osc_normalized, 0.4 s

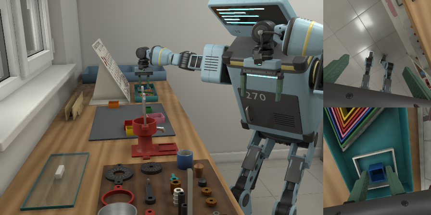R -39 -850 880, 0 0 -100, 70 -71 0, 35. L 421 99 1051, 0 0 -100, 0 -100 0, 110. Base. Camera 1476 542 1328, -74 -61 -28, -63 77 -2

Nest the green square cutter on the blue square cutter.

[0.031, 0.026, 0.164, 0.000, 0.000, 0.000, 0.36, 0.000, 0.000, 0.000, 0.000, 0.000, 0.000, -1.00, 0.000, 0.000, 0.000]
